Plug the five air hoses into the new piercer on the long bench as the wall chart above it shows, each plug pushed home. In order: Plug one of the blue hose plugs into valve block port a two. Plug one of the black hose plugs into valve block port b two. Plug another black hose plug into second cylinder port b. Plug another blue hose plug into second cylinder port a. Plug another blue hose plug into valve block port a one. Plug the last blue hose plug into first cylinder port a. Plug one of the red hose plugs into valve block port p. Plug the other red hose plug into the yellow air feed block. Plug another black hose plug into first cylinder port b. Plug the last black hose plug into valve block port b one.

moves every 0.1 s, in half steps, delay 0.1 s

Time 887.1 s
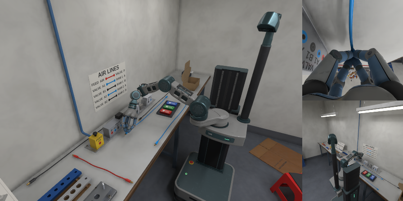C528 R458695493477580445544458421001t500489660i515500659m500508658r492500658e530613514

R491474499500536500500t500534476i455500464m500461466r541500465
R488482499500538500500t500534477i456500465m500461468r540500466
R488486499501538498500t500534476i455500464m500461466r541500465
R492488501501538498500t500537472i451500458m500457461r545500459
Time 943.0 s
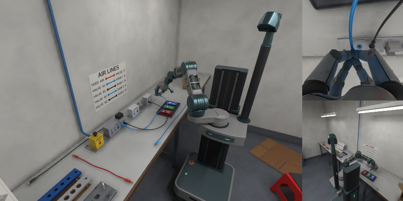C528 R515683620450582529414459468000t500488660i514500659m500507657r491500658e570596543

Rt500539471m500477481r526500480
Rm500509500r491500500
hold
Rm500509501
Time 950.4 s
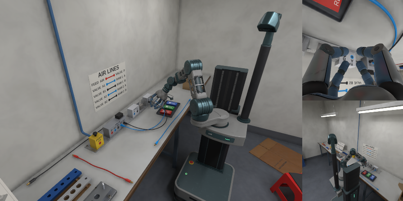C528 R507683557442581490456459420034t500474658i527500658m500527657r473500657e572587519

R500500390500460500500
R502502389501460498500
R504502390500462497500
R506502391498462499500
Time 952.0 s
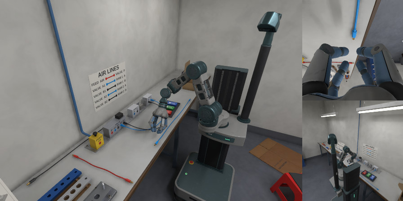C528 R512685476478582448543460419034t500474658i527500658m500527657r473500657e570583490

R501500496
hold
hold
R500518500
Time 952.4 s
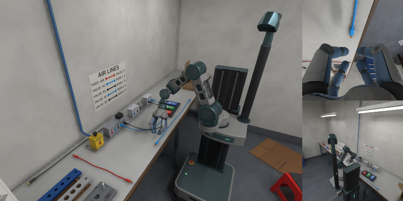C528 R513685474479582447545460420034t500474658i527500658m500527657r473500657e569583490

R500538500500502500500
R500556500
R500562503502502501500
R500560503
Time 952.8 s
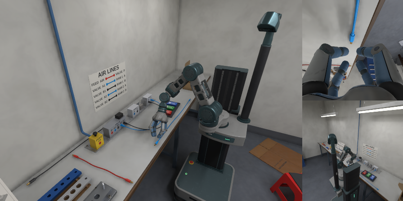C528 R513694474479582447544459420034t500474658i527500658m500527657r473500657e566586492

R500552500
R500540500
R500528500
R502514501
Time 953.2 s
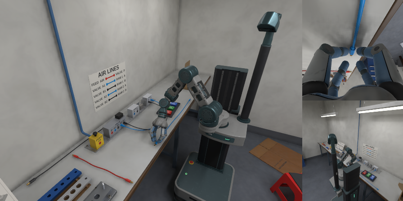C528 R513704475479582447544460420034t500474658i527500658m500527657r473500657e560591496

R500504500
R500502500501502498500
hold
Rt500499500
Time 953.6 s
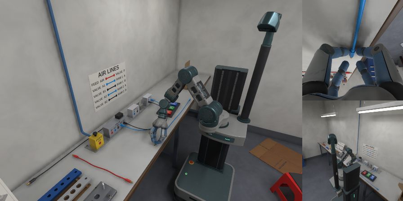C528 R513705475479582448544460419033t500475657i526500657m500527657r473500657e560592497

Rt500504500i496500500m500495500r504500500
hold
Rt500504500i496500500m500495500r504500500
Rt500505500i496500500m500495500r504500500
Ri496500500m500495500r504500500
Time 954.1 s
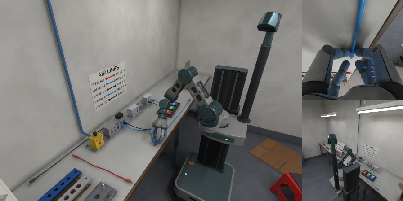C528 R513706475479583448543460419025t500478657i522500657m500522657r477500657e560592497

Rt500505500i495500500m500495500r504500500
Rt500505500i495500500m500495500r504500500
Rt500506500i494500500m500495500r504500500
Rt500507499i493500499m500495500r504500500
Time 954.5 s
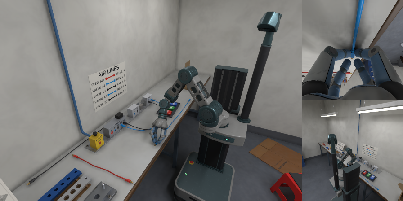C528 R513706475479583448543460419015t500482658i520500658m500516658r481500657e560592497

Rt500508499i492500499m500495500r504500501
Rt500509498i490500498m500495500r505500500
Rt500510498i489500498m500495500r505500500
Ri488500497m500495500r506500500
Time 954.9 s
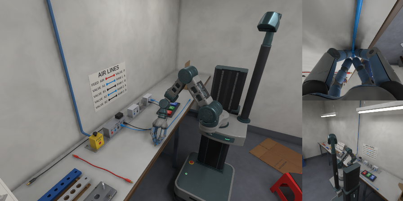C528 R513705475479583448543460419007t500485660i519500661m500511658r486500658e560592497

Ri487500496r506500499
Ri488500496m500497499
Rt500522488i469500483m500477486r523500486
Rt500535476i452500463m500460467r540500468
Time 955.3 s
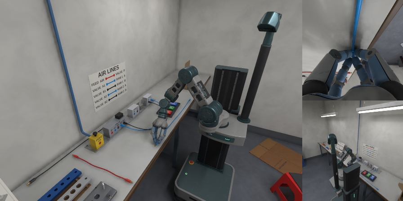C528 R513705475479583448543460419005t500485661i519500662m500509659r488500659e560592497

Rt500542466i442500445m500451450r549500451
Rt500540468i443500446m500453452r548500452
Ri444500448
Ri445500448m500455453
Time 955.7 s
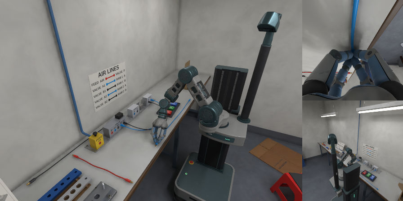C528 R513705475479583448543460419000t500488660i515500660m500505657r490500658e560592497

hold
hold
R500490497
R498476499500504500500
R494454501500506500500
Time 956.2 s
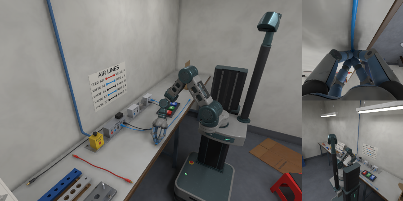C528 R513704475479583448543460419000t500488660i515500660m500504657r490500658e560591496

R489440502500510500500
R478440504500518500500m500463460
R468450504500526500500
R457464506499532502500
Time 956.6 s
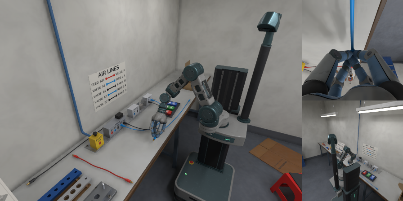C528 R509692475473583451534460415000t500487660i514500660m500498653r489500658e566586491

R450476509499536502500
R444484510500538500500
R443486511500538500500
R442486513500538500500
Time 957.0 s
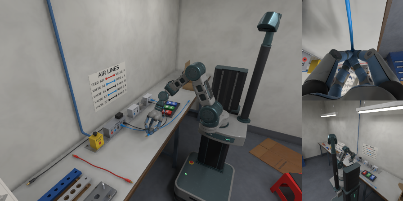C528 R496687478460583461508460409000t500487660i514500660m500498653r489500658e568583486

R444486514500538500500
R445488515502538501500
R445490515502538501500
R447492516500538500500
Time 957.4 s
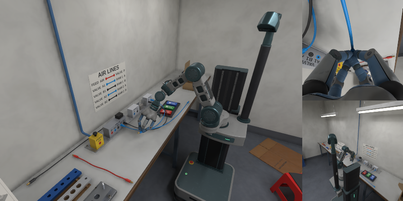C528 R486685481452583472485460409000t500487660i514500660m500498653r489500658e567584484

R448492517500538500500
R451492517503538500500
R453494518503538500500
R453496518500538500500
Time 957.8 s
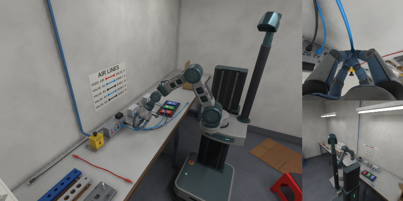C528 R475683485446583486461461417000t500487660i514500660m500498653r489500658e564585480

R455496519500538500500
R456496518502538501500
R458498517502538501500
R460498518502538501500
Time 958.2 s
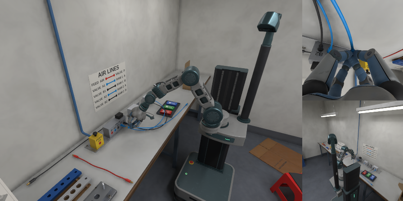C528 R465682490445583501439461431000t500487660i514500660m500498653r489500658e560587477

R462500520500538500500
R463502518501538498500
R463502518501536498500
R467500516500534500500
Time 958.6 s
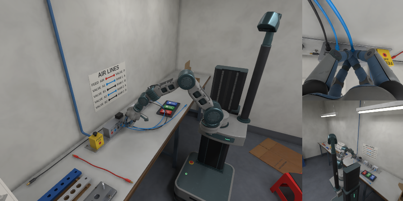C528 R456683494448584518421461452000t500487660i514500660m500498653r489500658e551592473

R472500515502532501500
R479500509502524501500
R485502507500516500500
R493500507500510500500
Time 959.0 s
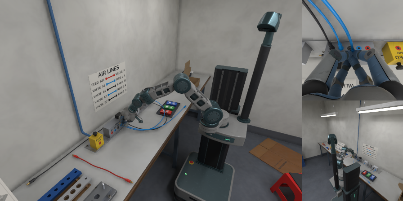C528 R451683497452584526414461467000t500487660i514500660m500498653r489500658e547596471

hold
hold
hold
R500500500t500540471i447500449m500479481r534500473
Rm500509501r492500500
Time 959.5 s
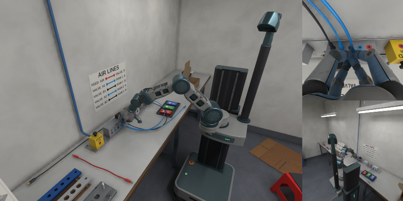C528 R451683498453584528413461469000t500487660i514500660m500498653r489500658e546597471

hold
Rm500510502r495500499
Rm500513504
R500500500m500512504
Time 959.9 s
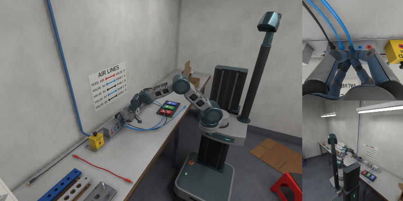C528 R451683497453584528413461469000t500488660i514500660m500506653r482500658e545597471

hold
hold
hold
R494522491
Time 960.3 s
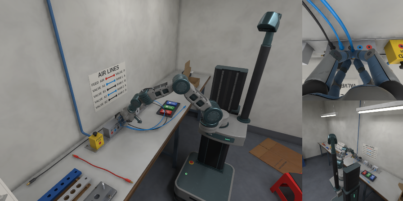C528 R451683497453584528413461469010t500488660i514500660m500517657r482500657e545597471

R487544484502502501500
R483556478
R479552481500502503500
R480540491500500503500
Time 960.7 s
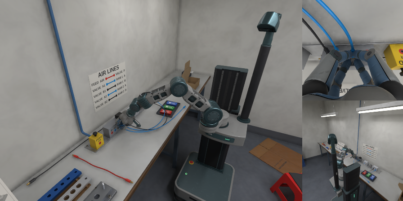C528 R449690495453583529413461470010t500488660i514500660m500517657r482500657e542601469

R477524501
R481510506
R485502507
R488500506
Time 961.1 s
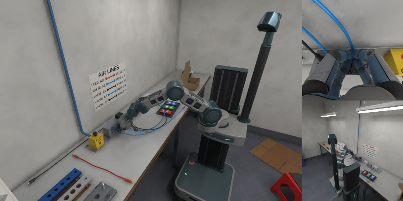C528 R444696494452583529413460470010t500488660i514500660m500517657r482500657e537606469

R488500506
R488500506
R488498506
hold
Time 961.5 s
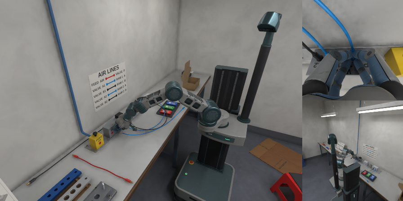C528 R442697495452583529413461469010t500488660i514500660m500517657r482500657e535608470

hold
hold
hold
Rm500494500r506500500
Rm500492500r509500500
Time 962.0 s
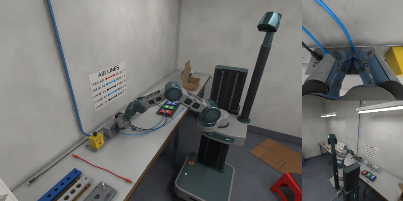C528 R441697495452583529413461469010t500488660i514500660m500517657r482500657e535608471

Rr507500500
hold
hold
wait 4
R488498506
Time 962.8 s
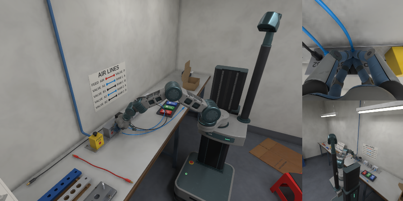C528 R441697495452583529413461469004t500488660i514500660m500511658r488500658e535608471

R480496511
R475494514
R471494516
R469494520
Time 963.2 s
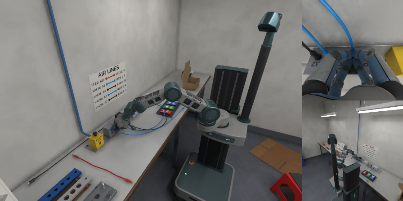C528 R440696496453584528413462469005t500488660i514500660m500511658r488500658e534609471

R472496519
R470494518m500498499
Rm500497499r503500499
R472494519m500496499r505500498
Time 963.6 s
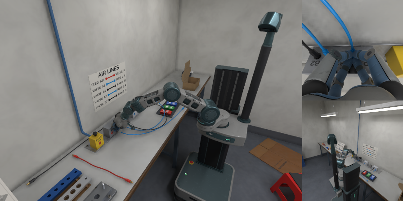C528 R439696496455585528412463469004t500488660i514500660m500510658r488500658e532610472

Rm500497499r507500498
R473494518m500499500r504500499
R484496513r502500499e504508498
R493498507
R500498503
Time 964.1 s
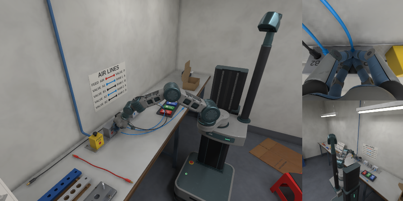C528 R439696496454584528413462469004t500488660i514500660m500510658r489500659e533610472

R507500500
R507500500
R506500499
R506500499
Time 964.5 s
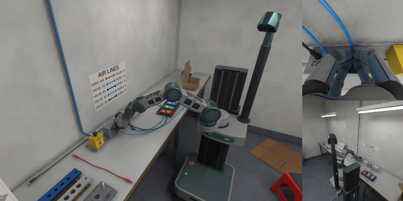C528 R440696496452583529414460470004t500488660i514500660m500511659r488500659e535609471

hold
Rt500531480i456500465m500499499r502500499
R503500500t500511495i483500491r501500500
R500500500t500499500i501500500m500501500r499500500
Rt500497500i503500500m500503500r497500500
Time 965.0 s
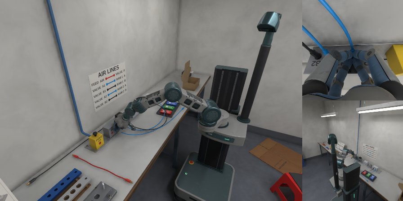C528 R440696496451582529414460470005t500487660i514500660m500511658r488500659e535609471

R503500500t500495499i505500499m500505500r495500499
R507498497t500485497i513500497m500517499r485500499
R513494495t500483496i515500497m500518499r486500499
R517484493500502500500t500490497i509500497m500511499r491500499
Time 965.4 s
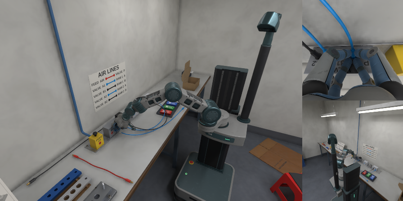C528 R441696496452583529413460469018t500480659i521500659m500517658r482500658e535609471

R523476492500506500500t500499500i501500500r497500500
R526466494500508500500t500503501i497500500m500499500
R533462501500510500500t500503501r501500500
R545464520500514500500i498500500r501500500
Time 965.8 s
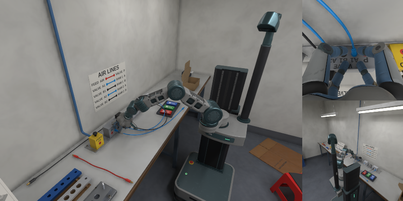C528 R445691494453583530413460472037t500472657i528500657m500528657r473500658e539605468

R555474536501520498500
R564484552501524498500
R571490562500528500500
R576492569500530500500
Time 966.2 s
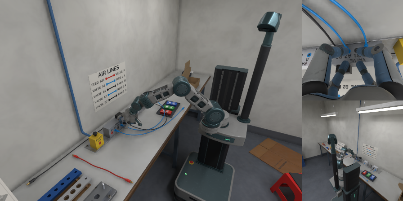C528 R456685501457582537410460484034t500473658i527500657m500527657r474500658e546598468

R578494570501528498500
R578498570500528497500
R580496571500528500500
R581496572500528500500
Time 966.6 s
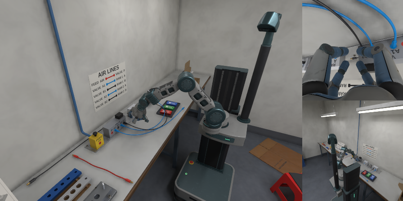C528 R473684516465583544408460503034t500473658i527500657m500527657r474500658e554593471

R581496569501526498500
R581498569500526497500
R582498568500528500500
R584498569500528500500
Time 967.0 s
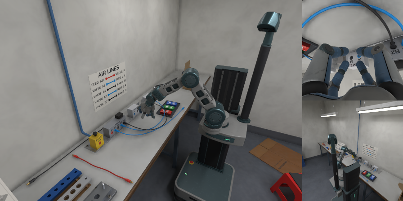C528 R490684531475583550411460520034t500473658i527500657m500527657r474500658e560589475

R585498567501528498500
R585500567500528497500
R583500566500528500500
R584500564500528500500
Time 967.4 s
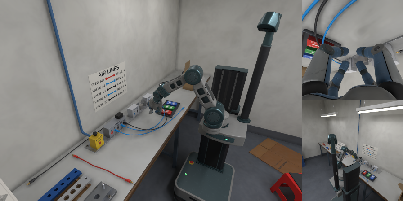C528 R509683545485583554417460538034t500473658i527500657m500527657r474500658e565586480

R584500564501528498500e517500522
R584502564500528497500
R585502563500528500500
R587502564500528500500
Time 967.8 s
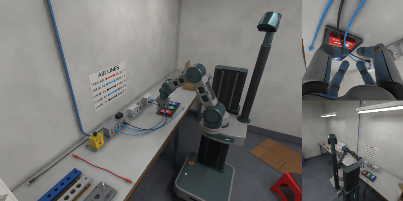C528 R527684559497583556426460554034t500473658i527500657m500527657r474500658e569585485

R588504562500528500500
R588504562500528500500
R587502561500528500500
R583502559501528498500
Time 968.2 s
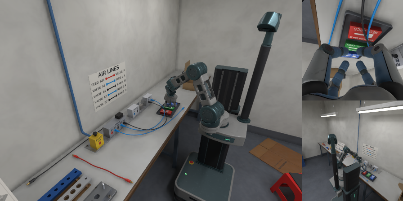C528 R548684574509583555441460570034t500473658i527500657m500527657r474500658e572584494

R578504555501526498500
R570504550500524500500
R565504543500520500500
R555502536500518500500
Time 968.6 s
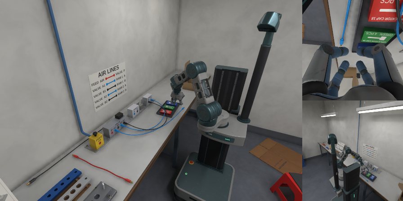C528 R563685584519583553453460579034t500473658i527500657m500527657r474500658e572585500

R549502532500516500500
R538502527501512498500
R528502520501508498500
R516500509500506500500
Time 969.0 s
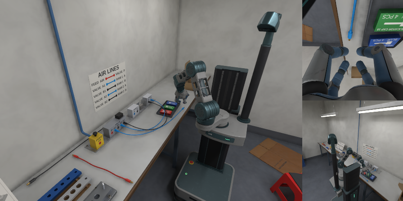C528 R574686591525583550462460584034t500473658i527500657m500527657r474500658e573586506

hold
hold
R500500500
R500504500
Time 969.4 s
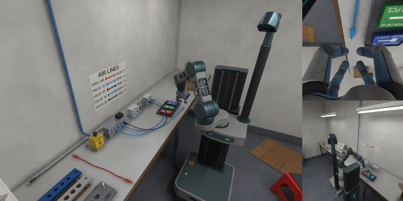C528 R576686592526583550464460585034t500473658i527500657m500527657r474500658e573586508

R499518502
R499538502
R500554503
R500562503
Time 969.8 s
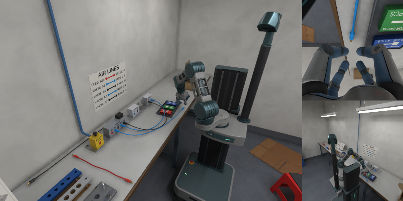C528 R576691592526583550464461585034t500473658i527500657m500527657r474500658e572588510

R500560503500502500500
R500552503
R500540500
R500528500
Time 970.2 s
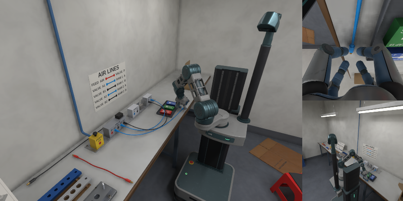C528 R576703593527583549465461585034t500473658i527500657m500527657r474500658e569594517

R498514499
hold
hold
Rt500504500i496500500m500496500r506500499
Rr506500500
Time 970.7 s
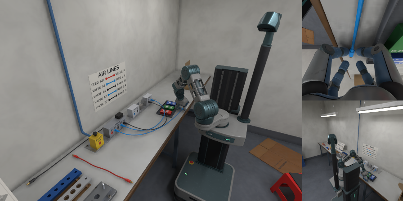C528 R576705593527583550465460585031t500476657i525500657m500526657r475500658e568596519

Rt500504500i496500500m500496500
Rt500504500i496500500m500496500r505500500
Rt500505500i496500500m500496500r505500500
Rt500505500i496500500m500496500r505500500
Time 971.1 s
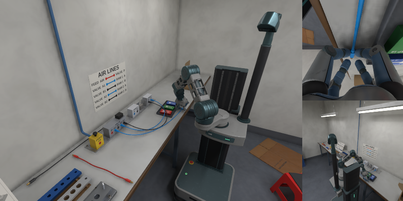C528 R576706593526583549465460585022t500480658i521500657m500521657r481500658e568596519

Rt500506500i495500500m500496500r505500500
Rt500506500i494500500m500496501r505500500
Rt500507499i493500499m500496500r505500500
Rt500509499i492500499m500495500r505500500
